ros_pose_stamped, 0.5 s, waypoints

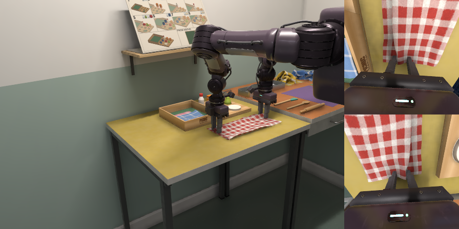R 521 -121 14, 2 0 -100, 100 -3 2, 27. L 531 167 14, 2 0 -100, -100 4 -2, 29. Base. Camera -388 918 539, 81 -46 -35, -51 -86 -6
right_pose: {position: {x: 0.5210, y: -0.1215, z: 0.0142}, orientation: {x: 0.719, y: 0.695, z: 0.005, w: 0.006}}
right_gripper: {position: 0.0266}
left_pose: {position: {x: 0.5305, y: 0.1674, z: 0.0142}, orientation: {x: -0.694, y: 0.720, z: -0.006, w: 0.007}}
left_gripper: {position: 0.0289}
base: {forward: 0.0000, left: 0.0000, turn_left: 0.000}

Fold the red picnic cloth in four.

right_pose: {position: {x: 0.5184, y: -0.1214, z: 0.0139}, orientation: {x: 0.719, y: 0.695, z: 0.008, w: 0.008}}
right_gripper: {position: 0.0236}
left_pose: {position: {x: 0.5278, y: 0.1673, z: 0.0134}, orientation: {x: -0.694, y: 0.720, z: -0.006, w: 0.007}}
left_gripper: {position: 0.0229}
base: {forward: 0.0000, left: -0.0001, turn_left: 0.000}
